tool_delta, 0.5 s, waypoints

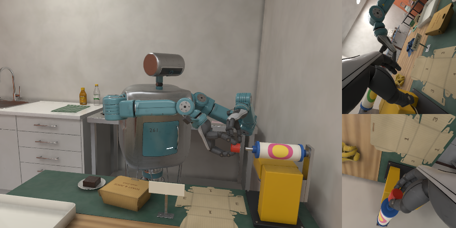R 223 279 855, 86 11 -51, 5 96 29, 24, tips 15 27 124, 22 66 125, 4 66 125. L 287 307 1061, 7 90 -42, 63 29 72, 70, tips 15 -4 124, 21 -89 126, 4 -89 125. Base. Camera 545, 1 19 98, 100 -3 0

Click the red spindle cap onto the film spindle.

R496502507499495500485t502526491i499483494m501489496 L500501500500500500501t500500500i500500500 B500500500
